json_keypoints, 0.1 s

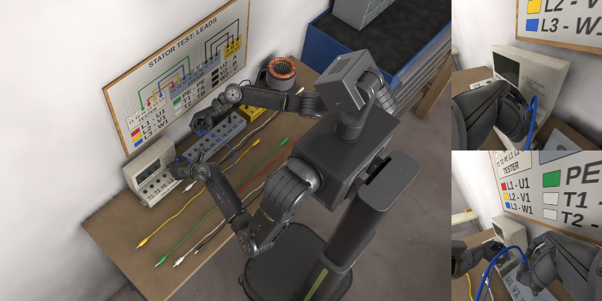R 542 100 994, -35 63 -69, 87 49 0, 2, tips 16 28 91, 17 48 92, 6 38 53, -8 36 47, -19 35 43. L 550 218 911, 63 -35 -69, -49 -87 0, 2, tips 17 -28 90, 16 -48 92, 5 -38 52, -8 -35 47, -18 -35 43. Base. Camera -179 704 2383, 37 -38 -85, -72 -70 1
{"right": {"points": [584.3, 24.4, 1076.4, 532.2, 94.7, 993.5, 551.3, 105.5, 993.6], "thumb": [16.1, 28.4, 91.0], "index": [17.0, 47.9, 92.1], "middle": [5.5, 37.9, 52.8], "ring": [-8.4, 36.1, 46.5], "little": [-18.8, 35.0, 42.6]}, "left": {"points": [474.2, 259.9, 994.0, 544.6, 208.3, 910.9, 555.3, 227.5, 910.9], "thumb": [17.1, -28.4, 90.4], "index": [15.5, -47.9, 91.6], "middle": [5.4, -38.2, 52.5], "ring": [-8.2, -35.4, 47.4], "little": [-18.3, -35.0, 42.6]}, "base": [0.0, 0.0, 0.000]}

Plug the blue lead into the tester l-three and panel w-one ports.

{"right": {"points": [586.0, 25.1, 1068.4, 534.6, 95.8, 985.6, 552.0, 105.7, 985.6], "thumb": [17.3, 41.9, 83.5], "index": [17.8, 36.7, 84.9], "middle": [5.6, 37.9, 52.9], "ring": [-8.5, 36.0, 46.3], "little": [-18.5, 35.0, 42.8]}, "left": {"points": [474.8, 260.5, 994.7, 545.1, 209.4, 911.3, 555.1, 227.4, 911.3], "thumb": [17.1, -27.4, 90.4], "index": [15.7, -47.9, 91.6], "middle": [5.5, -37.8, 52.9], "ring": [-8.3, -35.6, 47.4], "little": [-17.9, -34.5, 43.3]}, "base": [0.0, 0.1, 0.000]}
